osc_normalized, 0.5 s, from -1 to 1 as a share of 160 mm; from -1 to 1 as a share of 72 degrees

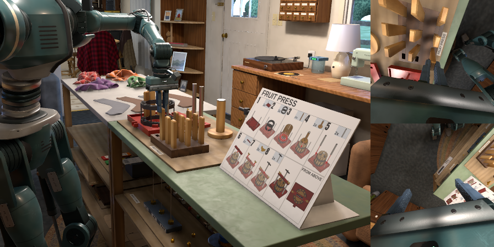R 382 -250 520, 0 0 -100, 0 100 0, 110. L 370 263 156, 0 0 -100, -77 -64 0, 11. Base. Camera 797 -1127 519, -23 93 -28, 97 24 1

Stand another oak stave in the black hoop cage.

[0.000, 0.000, 0.000, 0.000, 0.000, 0.000, -1.00, -0.219, 0.338, 0.459, 0.002, 0.002, -0.118, 1.00, 0.000, 0.000, 0.000]
